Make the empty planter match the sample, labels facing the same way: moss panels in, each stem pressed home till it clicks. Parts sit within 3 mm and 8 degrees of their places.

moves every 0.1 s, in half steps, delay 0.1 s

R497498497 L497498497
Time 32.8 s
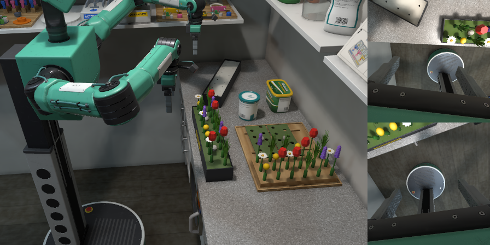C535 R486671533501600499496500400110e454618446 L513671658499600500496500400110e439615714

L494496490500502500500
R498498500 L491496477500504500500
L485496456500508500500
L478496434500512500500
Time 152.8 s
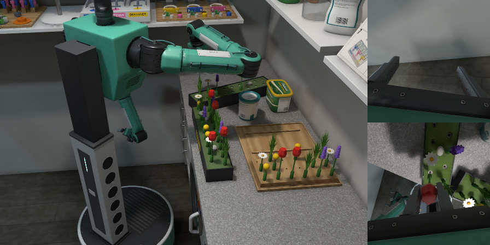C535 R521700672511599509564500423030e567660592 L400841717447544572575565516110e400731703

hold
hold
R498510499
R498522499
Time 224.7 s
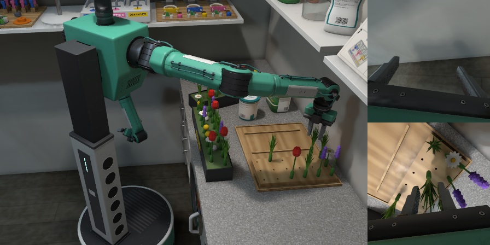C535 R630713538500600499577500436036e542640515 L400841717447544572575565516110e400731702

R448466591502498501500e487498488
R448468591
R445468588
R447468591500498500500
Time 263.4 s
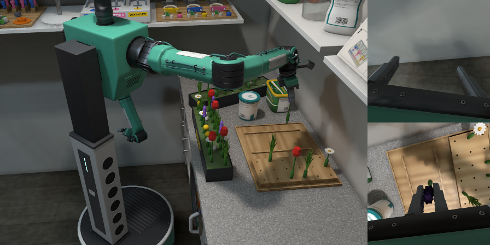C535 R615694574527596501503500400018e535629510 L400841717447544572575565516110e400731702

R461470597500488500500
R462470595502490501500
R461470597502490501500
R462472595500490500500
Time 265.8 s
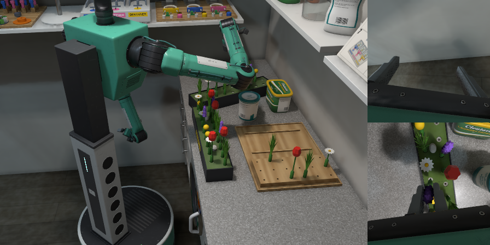C535 R570703694525596511542500409018e562677599 L400841717447545572575565515110e400731702

R496502499
hold
hold
hold
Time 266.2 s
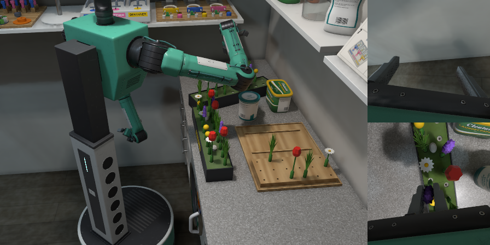C535 R569705694525596511542500409018e561678598 L400841717447544572575565516110e400731702

hold
R499496498
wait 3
R496510499
R494522498
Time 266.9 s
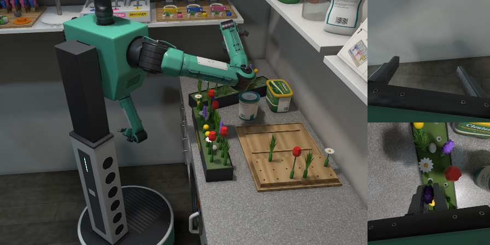C535 R570705693525596511542500409018e561678598 L400841717447544572575565516110e400731702

R494524498
R494520500
R496518501
R496518499
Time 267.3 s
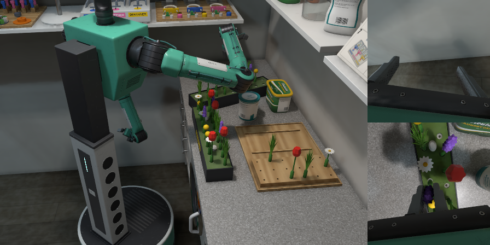C535 R569710693525596511542500409018e561680597 L400841717447544572575565516110e400731702

R496522499
R498524499
R498526499
R496524499
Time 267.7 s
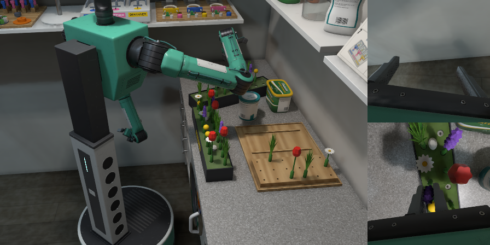C535 R569715693525596511542500409018e560682596 L400841717447544572575565516110e400731702

R497522497
hold
hold
R497508497
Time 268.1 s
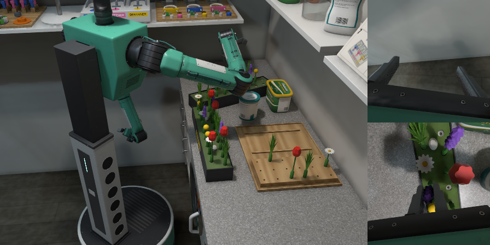C535 R569716693526596512542500409018e560683596 L400841717447544572575565516110e400731702

R497496497e503492503
R497492497
R497492497
hold
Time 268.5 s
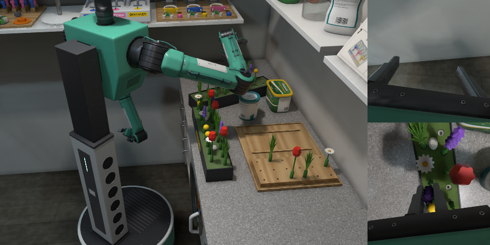C535 R569716694525596511542500409018e560682596 L400841717447544572575565515110e400731702

hold
R497492497500500500510
hold
hold
hold
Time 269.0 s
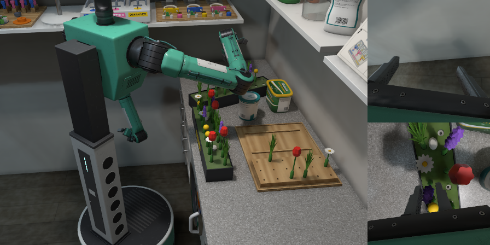C535 R569715693525596512542500409028e560682596 L400841717447544572575565516110e400731703

R498496501
R498486501
R498468499
R498442499
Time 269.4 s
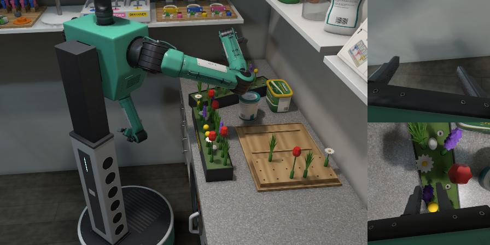C535 R569714693524596511542500409028e560681596 L400841717447544572575565515110e400731702

R499426496
R511434470
R528452439
R539478416500502500500
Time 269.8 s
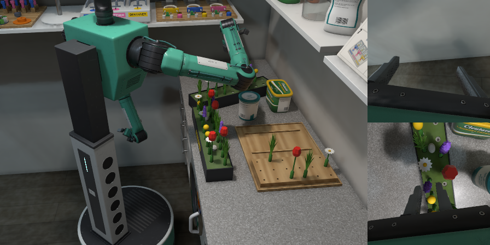C535 R570701691525596511542500409028e562676596 L400841717447545572575565515110e400731702

R544500405e508484409
R546508401
R544508405500502500500
R544508405
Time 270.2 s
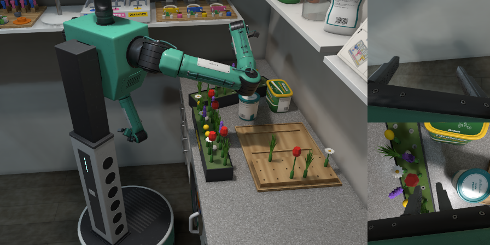C535 R580699671525596511541500409028e564672575 L400840717447544572575565516110e400731702

R544508405
R545508403500502500500
R545508403
R545508403500502500500
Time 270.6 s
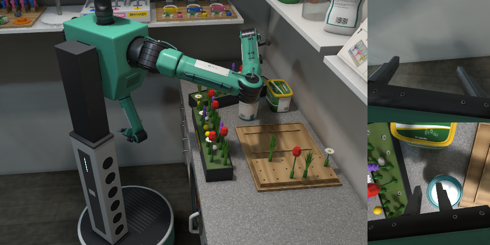C535 R590701652525596511540500408028e561667553 L400841717447544572575565516110e400731702

R544508405
R544506405498502499500
R545506403
R545508403500502500500
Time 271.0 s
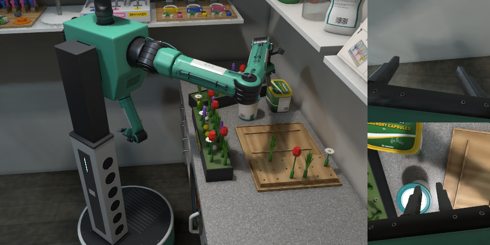C535 R602704628525596510539500408028e556657535 L400841717447544572575565516110e400731702

R545508403500502500521
R542508404500502500500
R544506405
R545506403500502500500
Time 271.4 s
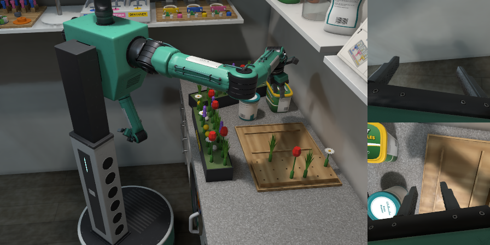C535 R612707606525596510538500407049e549645523 L400841717447544572575565516110e400731702

R545508403e478470475
R545508403e481480480
R545506403500502500500
R544508400
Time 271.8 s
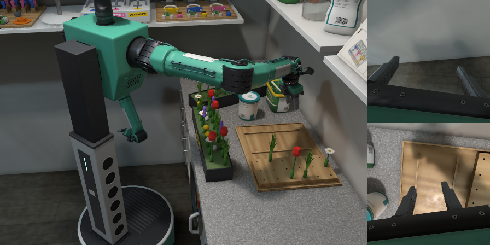C535 R623709585525596510537501407049e543637517 L400841717447544572575565515110e400731702

R543508402499502498500
R545508403499502498500
R544506405500502500500
R544508405500502500500
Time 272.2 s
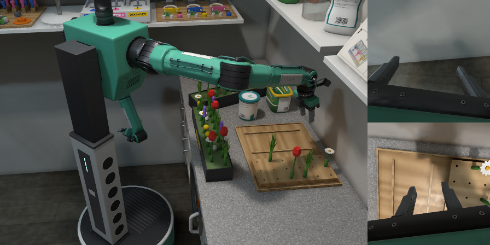C535 R634711563525596510535500406049e541633515 L400841717447544572575565516110e400731702

R544510407
R542512406498502499500
R541518410
R530534432501502498500
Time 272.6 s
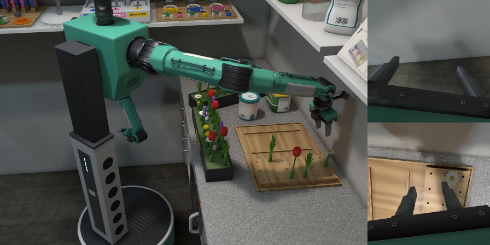C535 R643714544525596510535501406049e543637516 L400841717447544572575565516110e400731702

R517546457
R506540481
R498526493
R496510499
